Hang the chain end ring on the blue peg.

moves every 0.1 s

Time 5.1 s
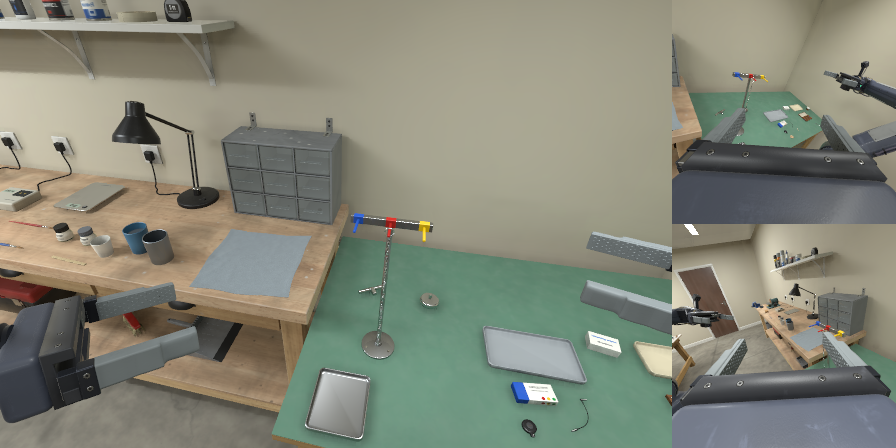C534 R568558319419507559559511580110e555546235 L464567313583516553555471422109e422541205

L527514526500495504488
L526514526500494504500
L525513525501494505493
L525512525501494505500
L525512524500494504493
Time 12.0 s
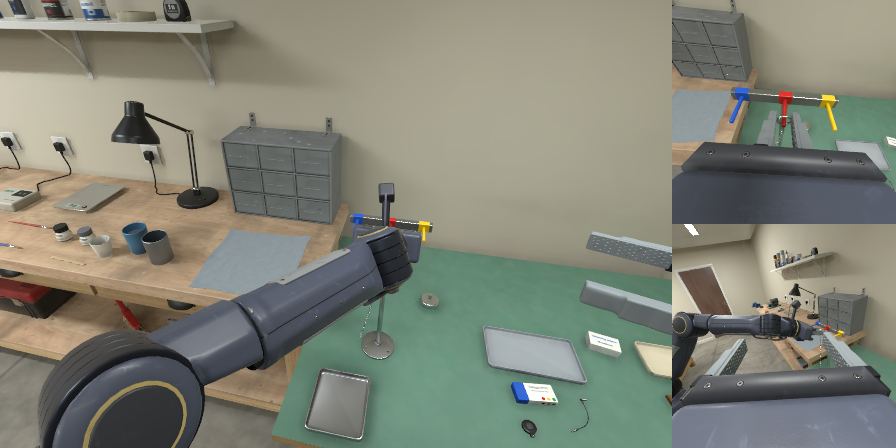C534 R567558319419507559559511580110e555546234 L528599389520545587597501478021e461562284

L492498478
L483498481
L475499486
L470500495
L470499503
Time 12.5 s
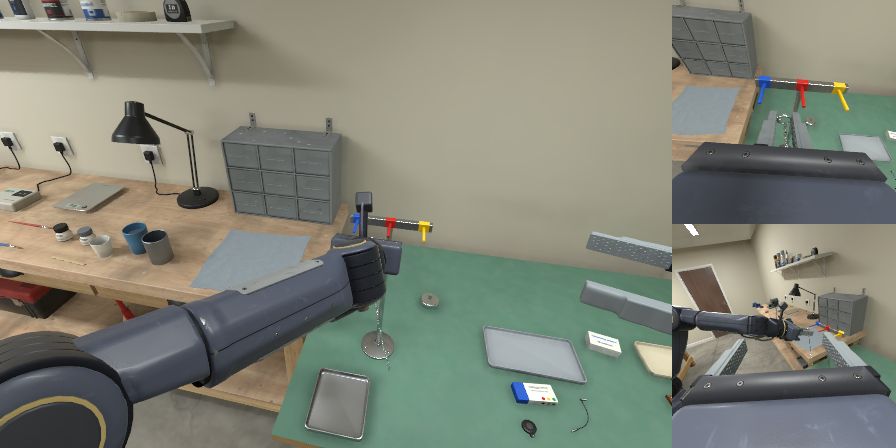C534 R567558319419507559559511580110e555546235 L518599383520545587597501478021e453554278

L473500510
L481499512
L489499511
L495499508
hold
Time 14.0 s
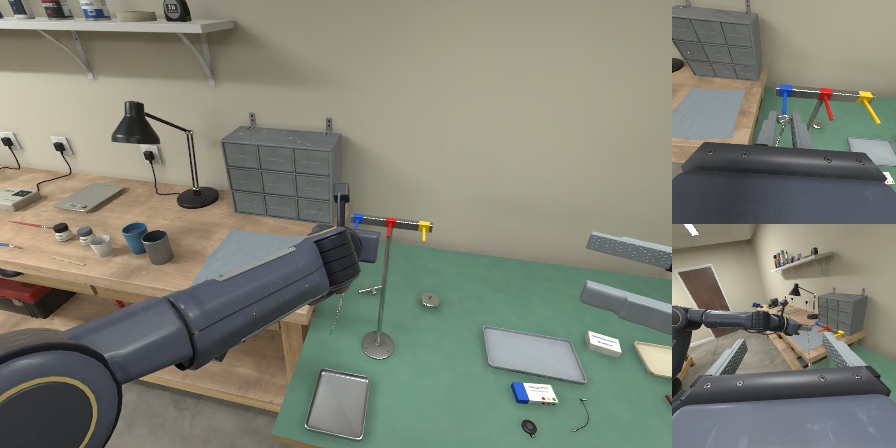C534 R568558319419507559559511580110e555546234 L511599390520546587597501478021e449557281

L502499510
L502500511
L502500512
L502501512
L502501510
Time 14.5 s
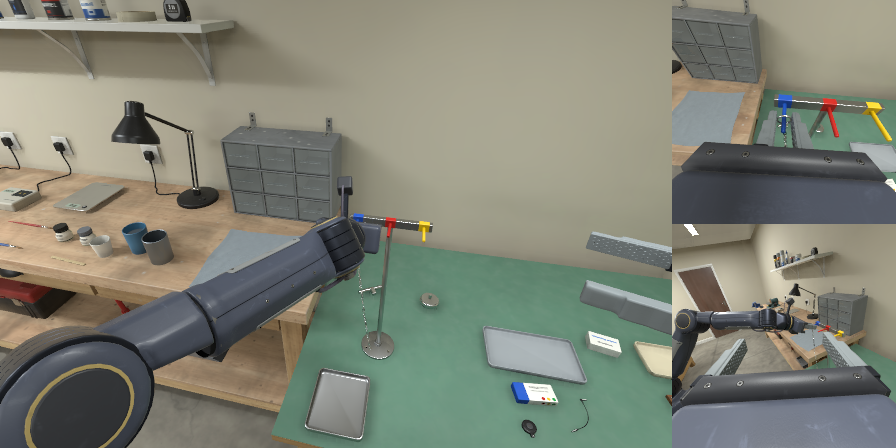C534 R568558319419507559559511580110e555546234 L513600397519546587597501478021e451562286

L501502506
L500501502
L500500500
hold
hold
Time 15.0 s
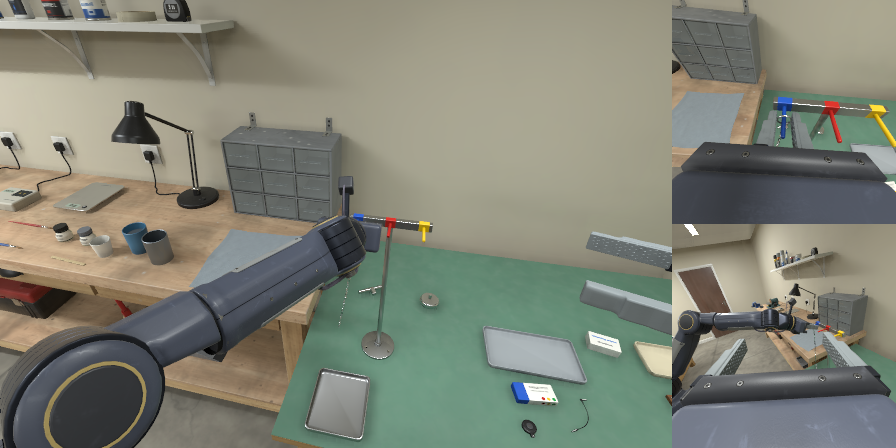C534 R567558319419507559559511580110e555546234 L513601398520546587597501478021e452564287

hold
hold
hold
L499499499500500500515
hold
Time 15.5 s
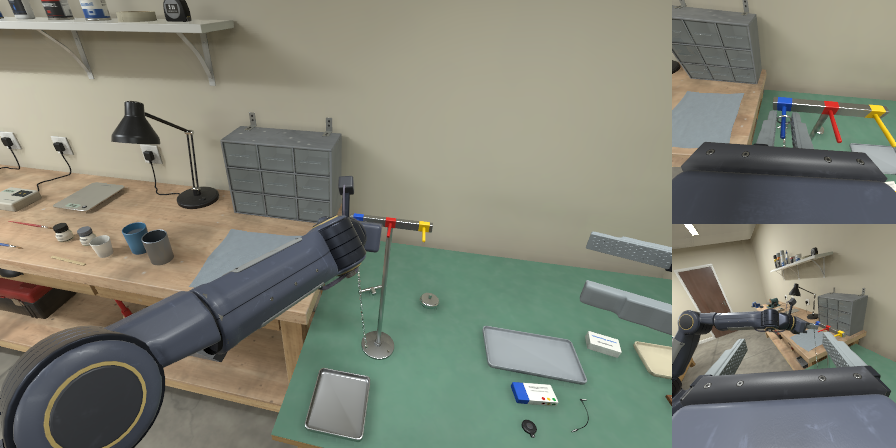C534 R567558319419507559559511580110e555546234 L513601398520546587597501478023e452564287

hold
hold
L499499498501500500511
L498499494
L497499489500500500511
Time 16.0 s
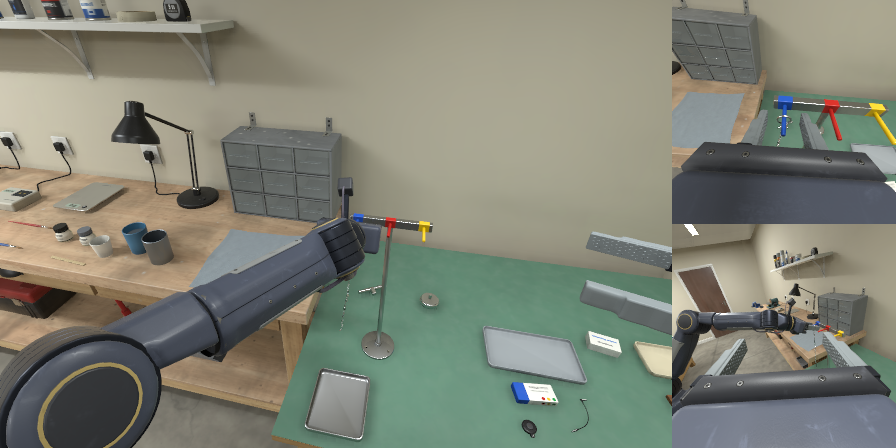C534 R567558319418507558558511581110e556546234 L511601396518545587598501479053e452563285

L495497479
L493496469500500500511e493477476
L491492460e491472469
L490489457500500500509e488474467
L491487459e487478469
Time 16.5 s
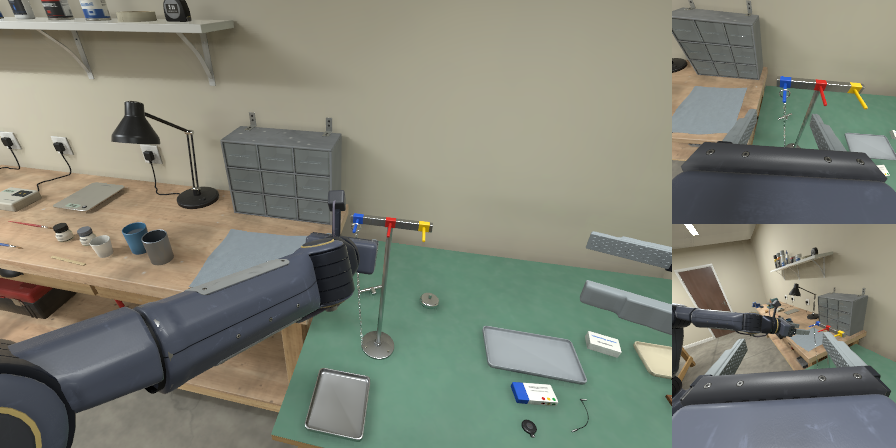C534 R567558319419507559559511580110e555546235 L509597379520545587597501477078e447551274

L492487465e488483473
L494489475e491488481
L496492485e494493488
L498496493
hold
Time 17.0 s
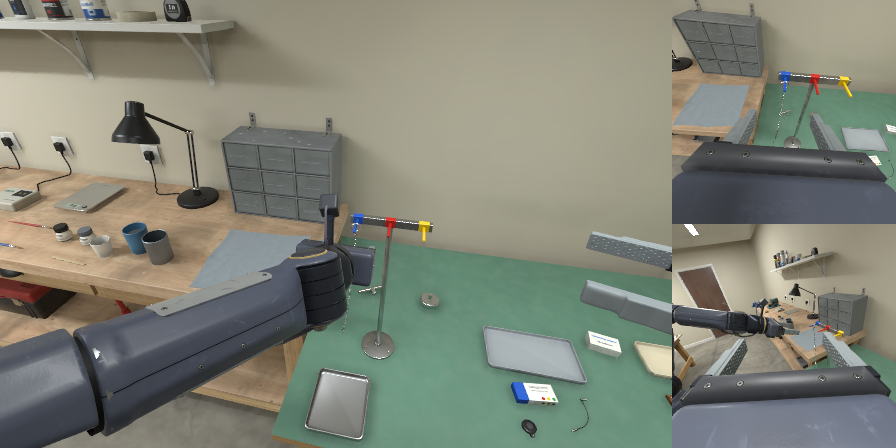C534 R568558319419507559559511580110e555546235 L507593370520545587597501478078e443545265

hold
hold
hold
hold
hold
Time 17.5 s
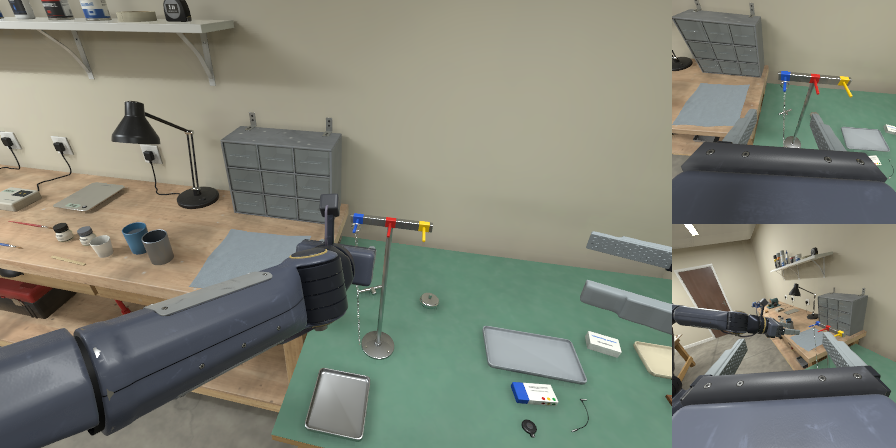C534 R568558319419507559559511580110e555546235 L507593370520545587597501478078e443545265

hold
hold
hold
hold
hold
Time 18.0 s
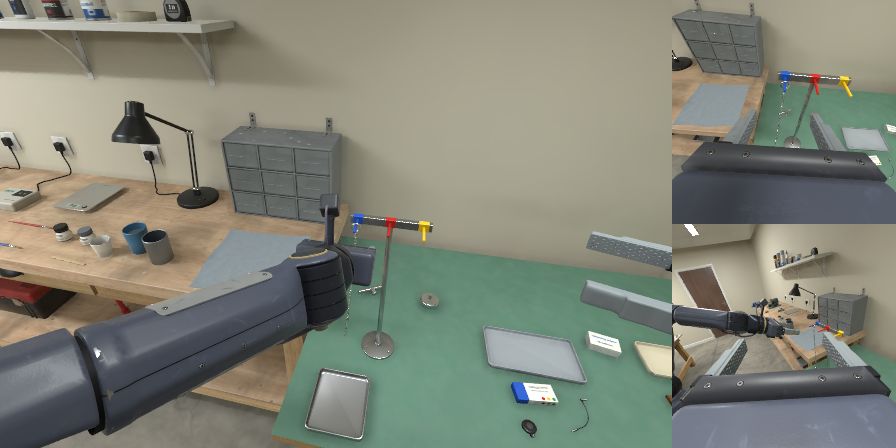C534 R568558319419507559559511580110e555546235 L507593370520545587597501478078e443545265

hold
hold
hold
hold
hold
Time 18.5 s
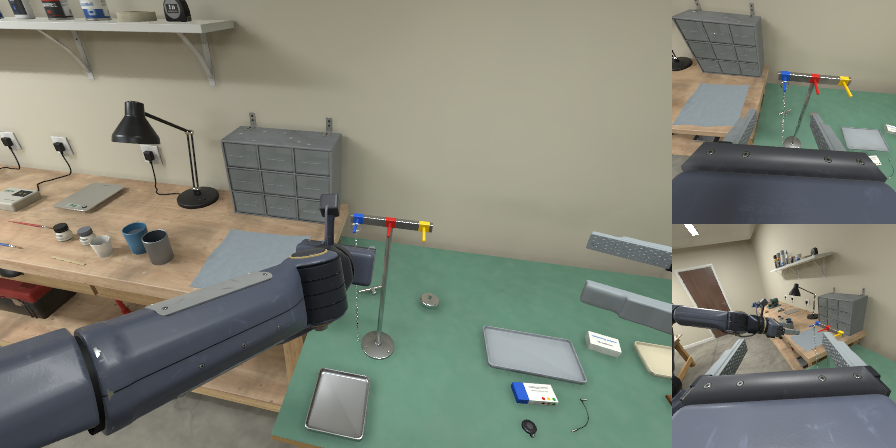C534 R568558319419507559559511580110e555546235 L507593370520545587597501478078e443545265

hold
hold
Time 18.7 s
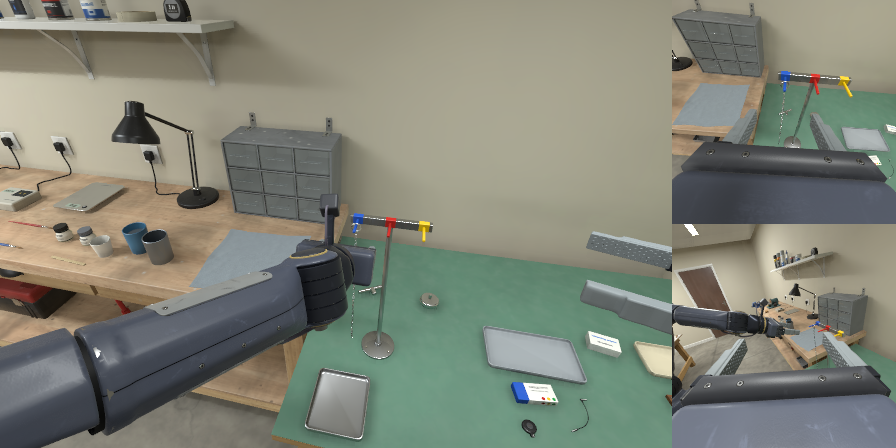C534 R568558319419507559559511580110e555546235 L507593370520545587597501478078e443545265

hold
hold
hold
hold
hold
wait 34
done
